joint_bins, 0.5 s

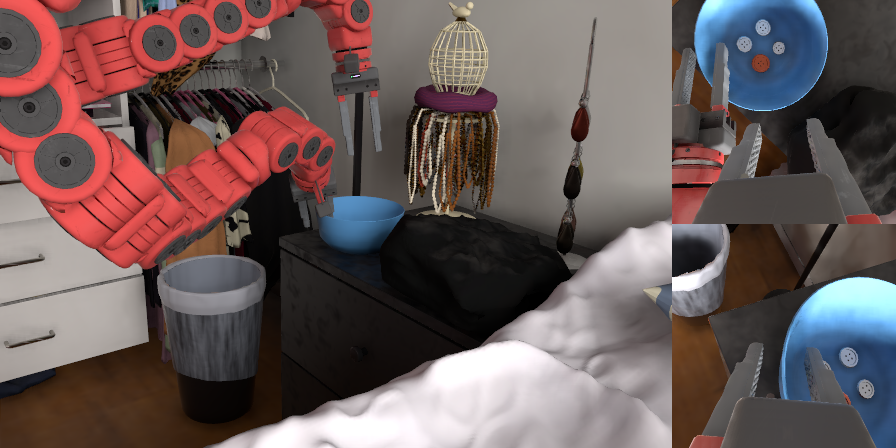R joints 10 13 -29 18 -23 -28 -51, 691 144 619, 44 48 -76, 85 -49 18, 36. L joints -30 35 15 3 0 -36 57, 729 55 774, 10 -14 -99, 83 -54 16, 39. Torso joints 379. Camera -11 -865 1005, 57 76 -31, 81 -59 2

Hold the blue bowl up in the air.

128 128 128 128 128 128 129 0 128 128 128 128 128 128 128 125 128
